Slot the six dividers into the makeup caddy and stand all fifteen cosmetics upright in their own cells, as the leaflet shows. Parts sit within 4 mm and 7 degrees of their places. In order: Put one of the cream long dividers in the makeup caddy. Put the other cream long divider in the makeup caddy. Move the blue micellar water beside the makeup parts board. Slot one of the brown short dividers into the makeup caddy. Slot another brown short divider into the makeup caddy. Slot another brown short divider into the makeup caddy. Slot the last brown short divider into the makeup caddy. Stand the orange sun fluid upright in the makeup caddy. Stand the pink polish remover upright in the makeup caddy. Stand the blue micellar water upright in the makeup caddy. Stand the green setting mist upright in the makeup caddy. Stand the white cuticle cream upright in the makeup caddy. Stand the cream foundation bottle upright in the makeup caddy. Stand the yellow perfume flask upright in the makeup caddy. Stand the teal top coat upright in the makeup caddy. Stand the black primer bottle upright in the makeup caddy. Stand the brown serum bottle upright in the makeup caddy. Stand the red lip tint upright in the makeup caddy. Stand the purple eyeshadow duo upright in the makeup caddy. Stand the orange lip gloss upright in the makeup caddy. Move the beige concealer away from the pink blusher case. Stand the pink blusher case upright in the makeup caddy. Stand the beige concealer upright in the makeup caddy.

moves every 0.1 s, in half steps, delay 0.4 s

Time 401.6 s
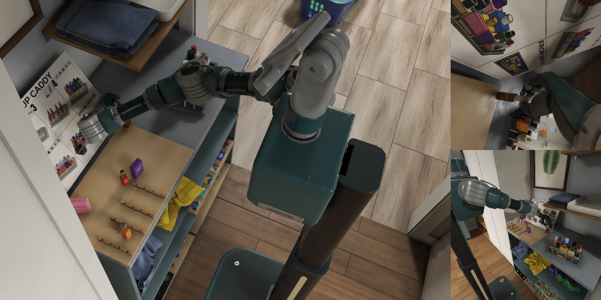C557 R435806481560566545439500579008t515536624i524560625m506558625r490540560l479540555e496742461

Rr500501498l500501498
hold
R503490498
R505474496r499501499l500501499
R510452493500496500500
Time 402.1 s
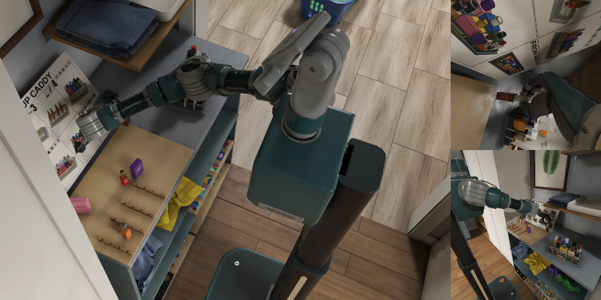C557 R435804481559567545439500579008t515536624i524560625m506558625r490541557l478541552e496741462

R521432488500490500500e518470549
R536424479501482502500e533468565
R558428468500472503500e547472575
R573444462498466501500e557480572
R577460464498462501500e557484562
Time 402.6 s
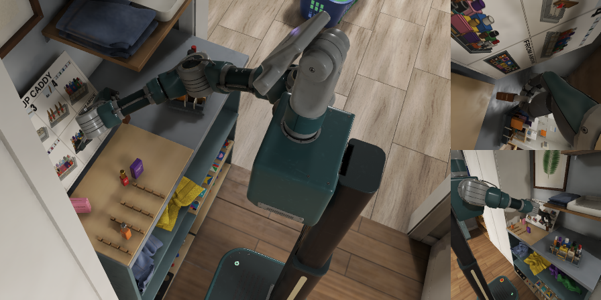C557 R435799481559566546438500579008t515536624i524560625m506558625r490542556l478542551e497740465

R576478465500462500500e556490553
R572488470500462500500e557492548
R570494474497462500500e560490545
R568498481497462500500e563488543
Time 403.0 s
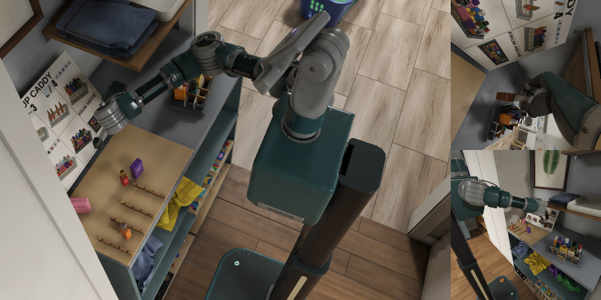C557 R445785476548568556425499566008t515536624i524560625m506558625r490542556l478542551e506734480

R565500490498464501500e569484544
R560502498498464501500e577480545
R558500505498462501500e586474544
R555500512498462501500e595466542
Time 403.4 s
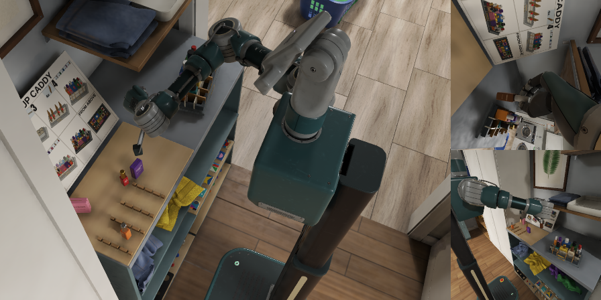C557 R459782470530569566409499542008t515536624i524560625m506558625r490542556l478542551e519731491

R551498522497462500500
R547500530497462500500
R543500535497462500500
R541498542497462502500
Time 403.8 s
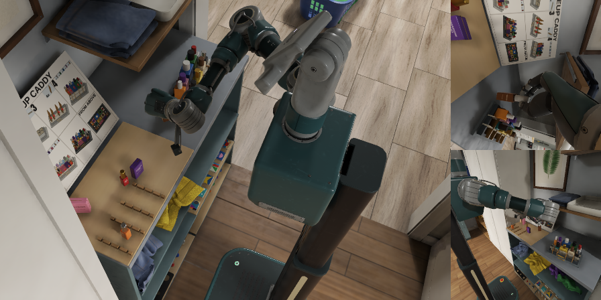C557 R473782471508570571401498513008t515536624i524560625m506558625r490542556l478542551e539726502

R536498550497462502500
R534498557497462500500
R530500565497462500500
R527498572496462501500
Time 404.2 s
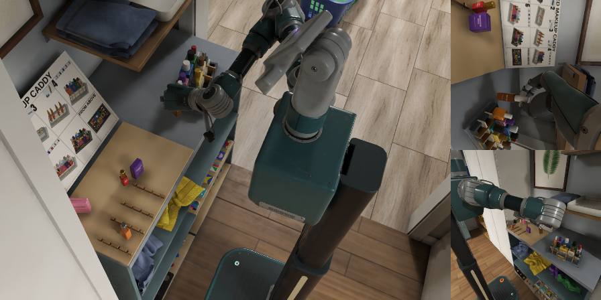C557 R480782477491571570401499489008t515536624i524560625m506558625r490542556l478542551e558719506

R525500576496462501500
R526504577497462500500t501514495i498490496r500501500
R520510565498468501500
R509522540498480501500
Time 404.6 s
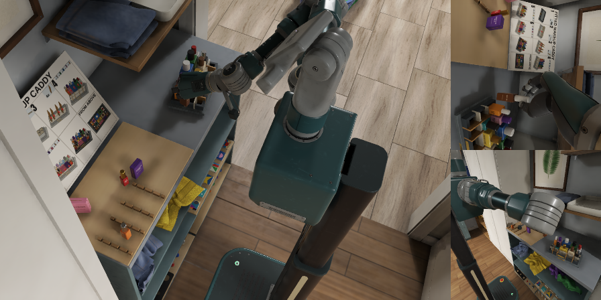C557 R487782488473572563407498462008t515537624i524560625m506558625r490542556l478542551e584708505

R504534519498490501500
R503536510500494500500
R503532508500496500500
R504530502
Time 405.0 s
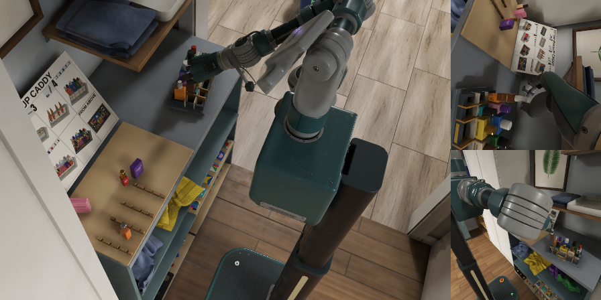C557 R492784504456574552421497438008t515536624i523560625m506558625r490543556l478542551e598702500

R500524497
R500514497
hold
hold
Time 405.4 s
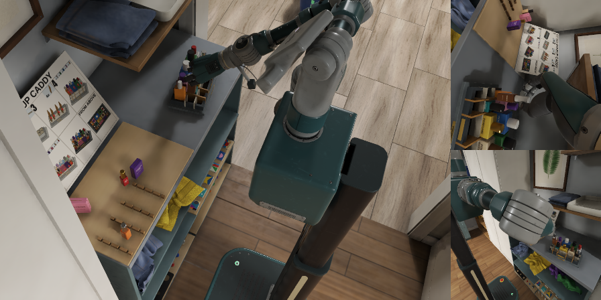C557 R492791507454574550424497435008t515536624i523560625m506558625r490543556l478542551e597706500

hold
R502496496
hold
hold
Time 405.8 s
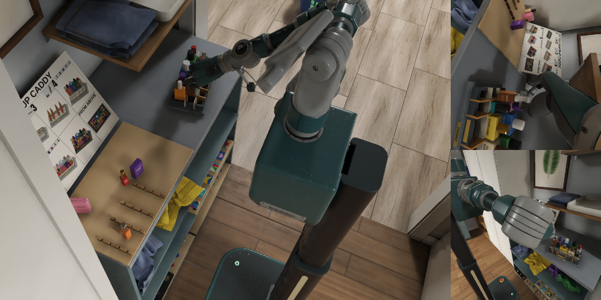C557 R492795507455574549424497435008t515536624i523560625m506558625r490543556l478542551e596708501

hold
hold
hold
hold
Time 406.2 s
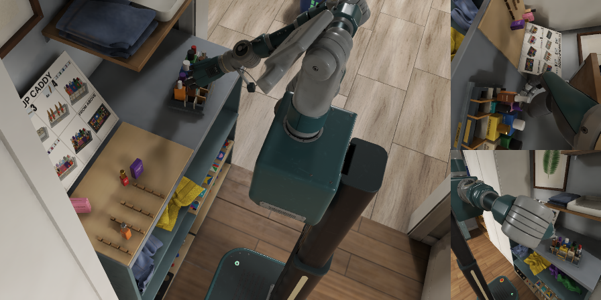C557 R492795507455574549424496435008t515536624i523560625m506558625r490543556l478542551e596708501

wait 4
R499496498498500497500
R494496499494502495500
R493498497493504493500
R492498499494504495500
R495498496495502496500
hold
hold
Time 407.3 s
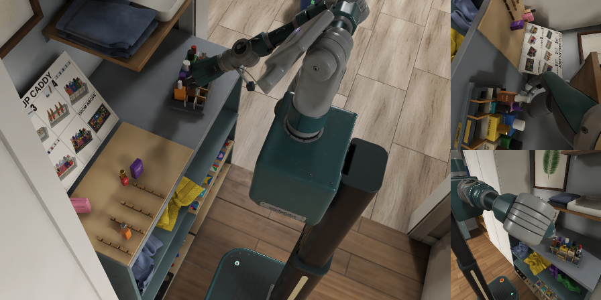C557 R492795507456576548424496436008t515536624i523560625m506558625r490543556l478542551e594707501

hold
hold
hold
hold
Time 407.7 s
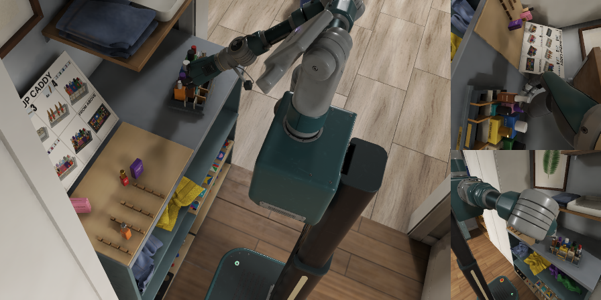C557 R490795507458579546422496437008t515536624i523560625m506558625r490543556l478542551e592706502

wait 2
R502496499500500497500
R502496499499500496500
R502496499498502494500
R499498498e500502500
R500506497500500497500
R500506497
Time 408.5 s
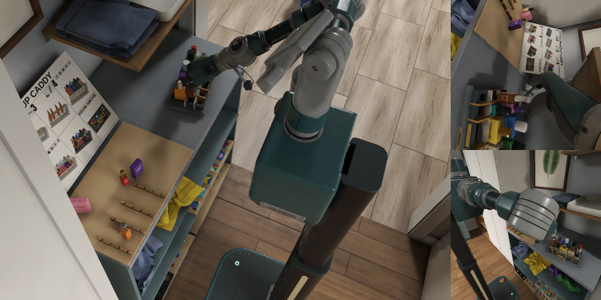C557 R490795507458579546422496437008t515536624i523560625m506558625r490543556l478542551e592706502

R502508499
R502514499
R502514496e494506502
R502510496
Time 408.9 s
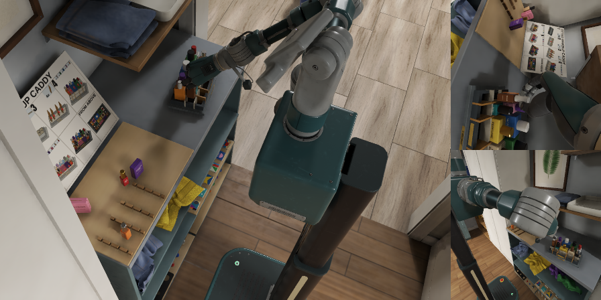C557 R490796507461580545422497438008t515536624i523560625m506558625r490543556l478542551e591706503

R502508499
R503510500
R500506500
R502506499
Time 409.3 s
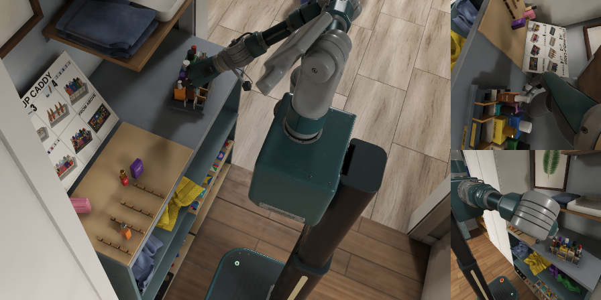C557 R491798508461580546422498437008t515536624i523560625m506558625r490543556l478542551e589706503

R500510497
R501520494
R500526493
R500522493
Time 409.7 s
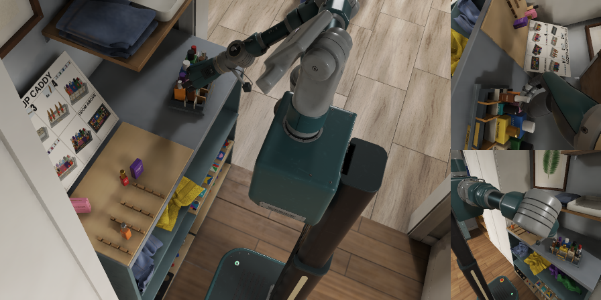C557 R491801508462580546422498437008t515536624i523560625m506557625r490543556l478542551e588707504

R498512494
hold
hold
hold
